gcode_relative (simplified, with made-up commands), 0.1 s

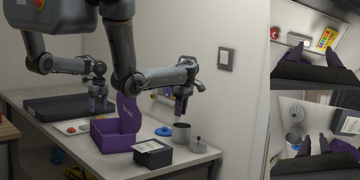R 506 -203 182, 0 7 -100, -100 -9 0, 28. L 492 276 92, 0 0 -100, 100 -6 0, 68. Base. Camera -784 -1025 654, 74 62 -25, 65 -76 5

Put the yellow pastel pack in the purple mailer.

T2 G91 G1 X14.1 Y-1.4 Z-6.9 A-0.1 B0.2 C-3.1 S67.8
